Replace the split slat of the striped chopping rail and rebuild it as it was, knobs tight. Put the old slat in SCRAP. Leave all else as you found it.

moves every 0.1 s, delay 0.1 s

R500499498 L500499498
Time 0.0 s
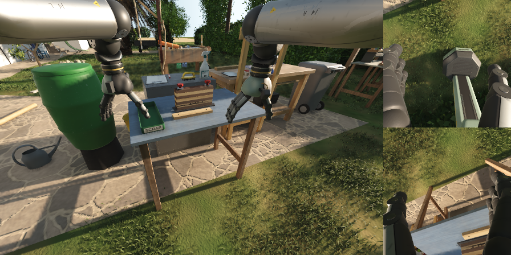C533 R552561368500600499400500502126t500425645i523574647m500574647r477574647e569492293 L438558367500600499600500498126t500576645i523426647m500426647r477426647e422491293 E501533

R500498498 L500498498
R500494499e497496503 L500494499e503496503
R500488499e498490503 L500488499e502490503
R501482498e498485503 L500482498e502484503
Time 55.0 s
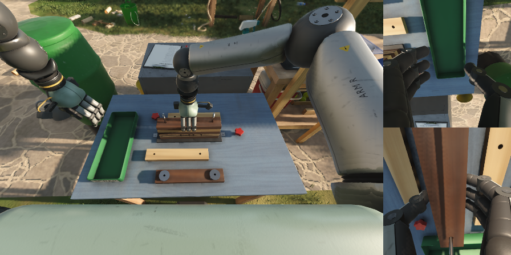C556 R495632350501600500502500400050t500466644i523533646m500533647r477533646e558530324 L405598332500600500401500516054t500537645i523465647m500465647r477465647e365516272 E500556

R501464498e502480495
R501457498e503476493
R501456499e500472491
R501466502e496473490
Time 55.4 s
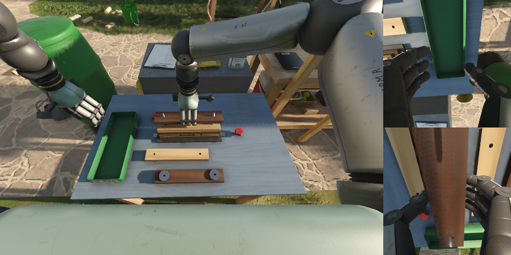C556 R495618350500600500502500400050t500466644i523533646m500533647r477533646e559521322 L405598332500600500401500516054t500537645i523465647m500465647r477465647e364516272 E500556

R503478508e494482493
R506489519e493493497
R509496531
R511505541
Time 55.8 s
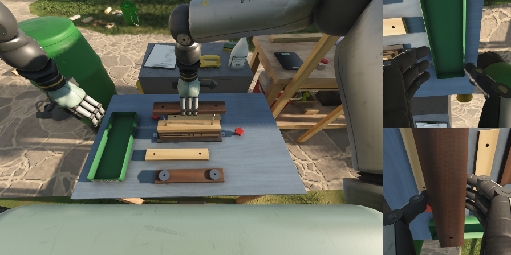C556 R496608355500600500501500400050t500466644i523533646m500533647r477533646e558512319 L405598332500600500401500516054t500537645i523465647m500465647r477465647e365516272 E500556

R512512545
R511524538
R509537529
R506545516
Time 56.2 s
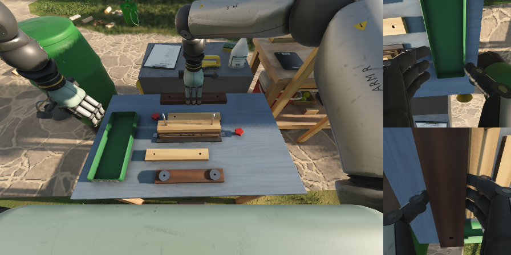C556 R501614373500600499501499400050t500466644i523533647m500533647r477533646e551519321 L405598332500600500401500516054t500537645i523465647m500465647r477465647e365516272 E500556

R503550506
R501551500
R501547499
R501539498
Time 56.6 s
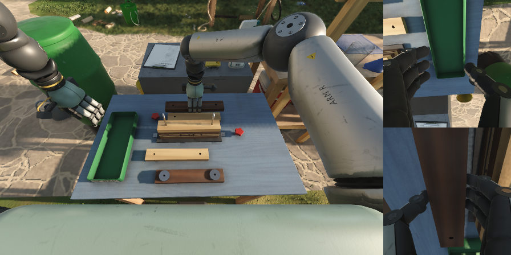C556 R502636378501600499502499400050t500466644i523533646m500533647r477533646e547534324 L405598331500600500401500516054t500537645i523465647m500465647r477465647e364516271 E500556

R501528498t500527492i500485497m500484497r500485497
R501517499t500511498i500494499m500494499r500494499
R501510498t500499500i500501500m500501500r500501500
hold
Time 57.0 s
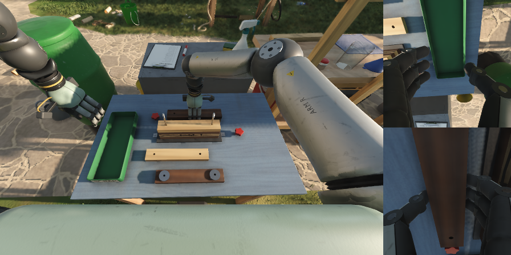C556 R502650378501600500502500400050t500465645i523533647m500534647r477534646e545543325 L405598331500600500401500516054t500537645i523465647m500465647r477465647e364516271 E500556

R501500498i500501500m500501500r500501500
Rt500500499i500501500m500501500r500501500
Rt500498500i500502500m500502500r500502500
Rt500495500i500505500m500505500r500505500
Rt500494500
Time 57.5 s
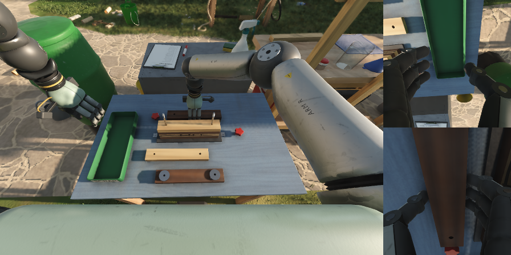C556 R502651378500600500502500400055t500463644i523535647m500536647r477536646e545544325 L405598332500600500401500516054t500537645i523465647m500465647r477465647e364516272 E500556

R502496499t500496500r500503500
R502491499
R501481498
R500470496
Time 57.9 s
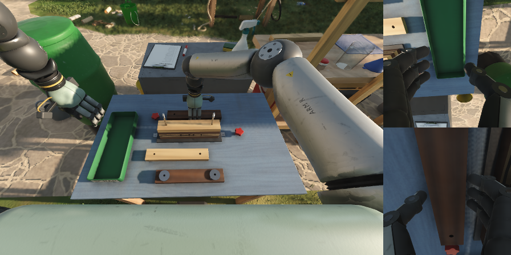C556 R502650378500600500502500400064t500458644i523540647m500540647r477540646e545543325 L405598332500600500401500516054t500537645i523465647m500465647r477465647e365516272 E500556

R498461489
R497458479
R494463468
R491474457
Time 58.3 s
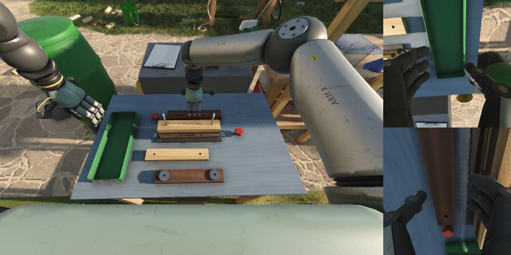C556 R501634374500600500502500400064t500458644i523540647m500540647r477540646e551532324 L405598331500600500401500516054t500537645i523465647m500465647r477465647e365516271 E500556

R490487453
R491499458
R493511468t500504501i500496500m500496500r500497500
R497522481t500507501i500493500m500493500r500493500e498512503
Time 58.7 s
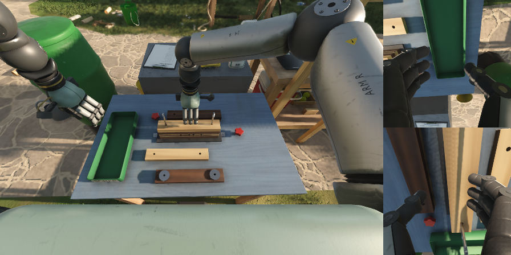C556 R496628356500600501502501400064t500458644i523540647m500540647r477540646e557526324 L405598332500600500401500516054t500537645i523465647m500465647r477465647e364516272 E500556

R499524491t500510500i500494500m500494500r500495500e496513503
R500518496t500505500i500495500m500495500r500495500e496511502
R501510499t500501500i500495500m500495500r500495500
R501504499t500507499i500496500m500496500r500497500
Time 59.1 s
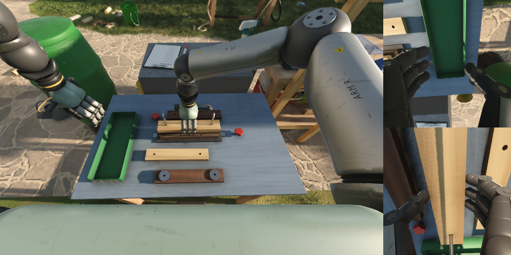C556 R495636351501600500502500400053t500464645i523535647m500535647r477535647e557531325 L405598332500600500401500516054t500537645i523465647m500465647r477465647e365516272 E500556

Rt500521495i500491498m500491498r500491498
Rt500533489i500485497m500485497r500486497
Rt500535487i500483496m500483496r500483496
R501497499i500482496m500481495r500482496
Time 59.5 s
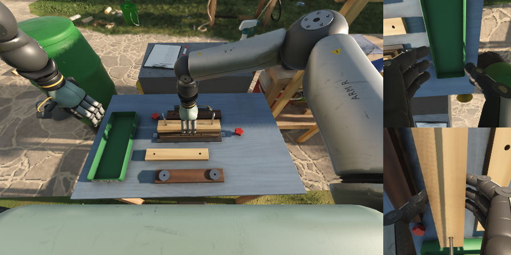C556 R495638351500600500502500400050t500466645i523533647m500533647r477533646e556531325 L405598332500600500401500516054t500537645i523465647m500465647r477465647e365516272 E500556

R501492499
R501481499
R501468498t500533488
R501457499
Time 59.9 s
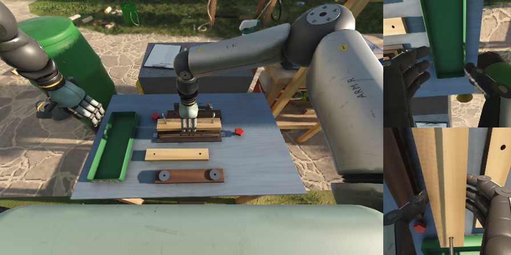C556 R495632350500600500502500400050t500466644i523533647m500533647r477533646e557529324 L405598332500600500401500516054t500537645i523465647m500465647r477465647e365516272 E500556

R501450499
R501452499
R501462499e500478492
R503474505e498484494
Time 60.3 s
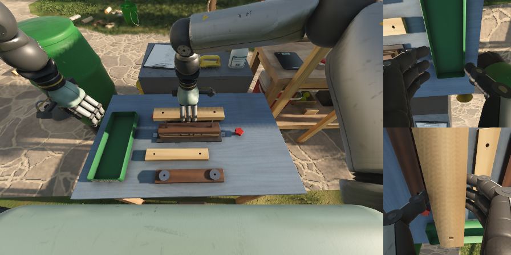C556 R495615351500600500502500400050t500466644i523533647m500533647r477533646e559518321 L405598332500600500401500516054t500537645i523465647m500465647r477465647e364516272 E500556

R505487515
R508497527
R511501539
R512509543
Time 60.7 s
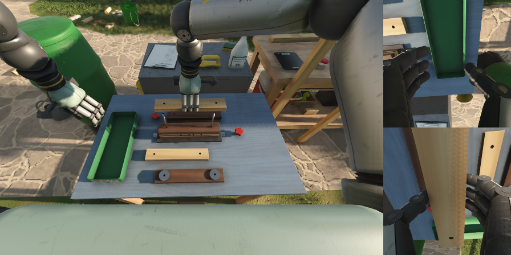C556 R498608360500600500501500400050t500466644i523533647m500533647r477533646e558514320 L405598332500600500401500516054t500537645i523465647m500465647r477465647e365516272 E500556

R512521541
R510533532
R506543521
R503548509
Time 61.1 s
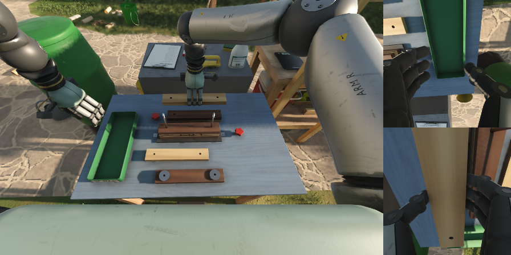C556 R502620376500600499501499400050t500466644i523533647m500533647r477533646e551523322 L405598332500600500401500516054t500537645i523465647m500465647r477465647e365516272 E500556

R502549502
R502542499
R501532498
R501522498t500517496i500491498m500491498r500491498
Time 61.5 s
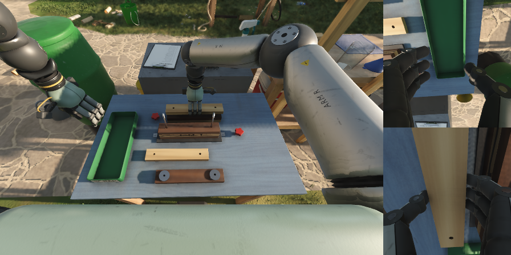C556 R502638378500600499502499400050t500466644i523533647m500533647r477533646e547537325 L405598331500600500401500516054t500537645i523465647m500465647r477465647e364516271 E500556

R501513498t500499500i500499500m500499500r500499500
R501505499i500501500m500501500r500501500
hold
Rt500501500i500501500m500501500r500501500
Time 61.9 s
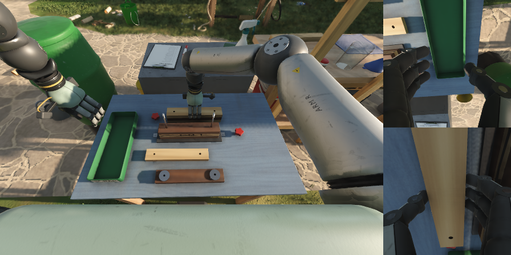C556 R502646378500600500502500400054t500463645i523534647m500535647r477535646e546541325 L405598331500600500401500516054t500537645i523465647m500465647r477465647e364516271 E500556

Rt500500499i500501500m500501500r500501500
Rt500496500i500505500m500505500r500505500
Rt500494500i500505500m500505500r500505500
R501498498
R501494498t500498500
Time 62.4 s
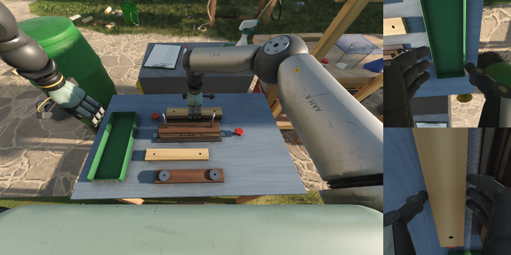C556 R502645378500600500502500400062t500460645i523539647m500539647r477539646e546541325 L405598332500600500401500516054t500537645i523465647m500465647r477465647e364516272 E500556

R501487498
R501478495
R499471490e505478498
R496471480
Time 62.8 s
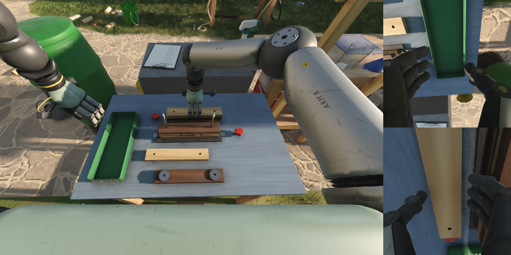C556 R502638377500600500501500400064t500458645i523540647m500540647r477540646e548538325 L405598331500600500401500516054t500537645i523465647m500465647r477465647e365516271 E500556

R494477468
R491487458
R490497455
R491506458
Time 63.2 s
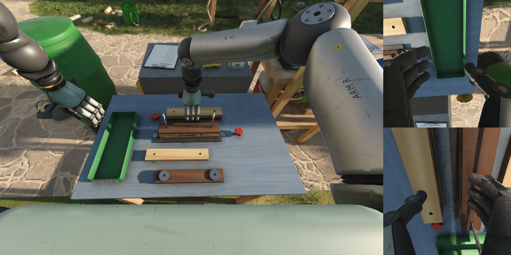C556 R498631362500600501502501400064t500458645i523540647m500540647r477540646e555529324 L405598332500600500401500516054t500537645i523465647m500465647r477465647e364516272 E500556

R493514468t500502500i500498500m500498500r500498500
R496523481t500506500i500494500m500494500r500494500
R499527491t500509500i500491500m500491500r500491500
R501522496t500505500i500495500m500495500r500495500
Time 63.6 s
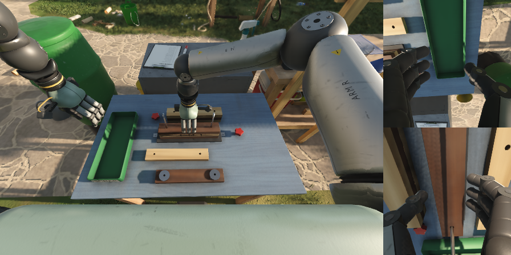C556 R495637352500600500502500400061t500460645i523538647m500538647r477538646e557532325 L405598332500600500401500516054t500537645i523465647m500465647r477465647e365516272 E500556

R501513498t500505500i500495500m500495500r500495500
R501506499t500507499m500496499
Rt500520495i500490498m500490498r500490498
Rt500532489i500484496m500484496r500484496
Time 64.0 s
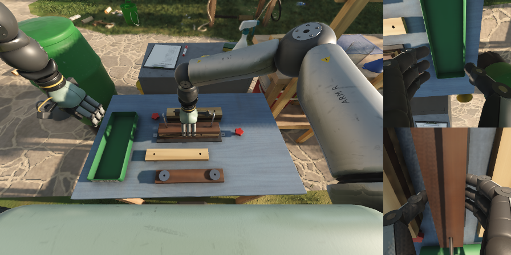C556 R495644351500600500502500400052t500463645i523533647m500533647r477533647e556536326 L405598332500600500401500516054t500537645i523465647m500465647r477465647e364516272 E500556

Rt500534488i500483496m500483496r500483496
R501498499t500534488i500482496m500482496r500482496
R501493499
R501486499e500488498
R501473499
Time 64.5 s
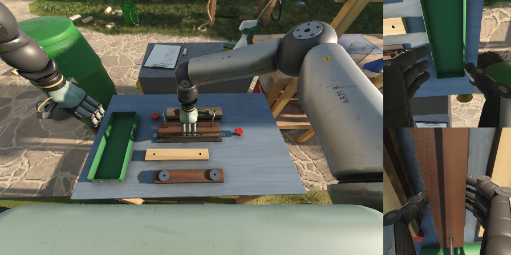C556 R495642350500600500502500400050t500465644i523533646m500533646r477533646e556536325 L405598332500600500401500516054t500537645i523465647m500465647r477465647e365516272 E500556

R501461499
R501450498
R501447498
R501451499
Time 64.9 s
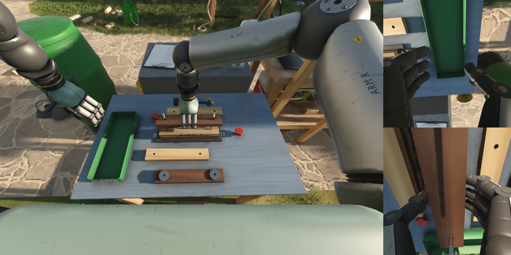C556 R495624350500600500502500400050t500465644i523533646m500533646r477533646e558525323 L405598332500600500401500516054t500537645i523465647m500465647r477465647e365516272 E500556

R501459500
R502471504e496480493
R504482511e493481493
R507492523e490492497
